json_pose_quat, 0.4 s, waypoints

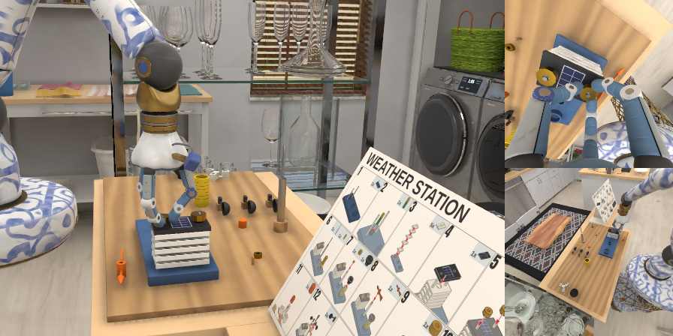R 377 -230 1000, 0 1 -100, -100 5 0, 19, tips 0 -18 145, 17 3 144, -13 13 145. Base. Camera 281 -1132 1336, 26 93 -27, 96 -26 3
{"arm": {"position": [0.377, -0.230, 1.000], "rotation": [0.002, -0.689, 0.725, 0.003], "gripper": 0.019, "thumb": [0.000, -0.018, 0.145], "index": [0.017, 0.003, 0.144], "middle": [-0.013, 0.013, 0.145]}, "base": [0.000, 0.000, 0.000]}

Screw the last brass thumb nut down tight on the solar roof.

{"arm": {"position": [0.376, -0.229, 1.000], "rotation": [0.003, -0.554, 0.832, 0.007], "gripper": 0.004, "thumb": [0.001, -0.006, 0.139], "index": [-0.004, 0.009, 0.136], "middle": [-0.005, -0.010, 0.135]}}
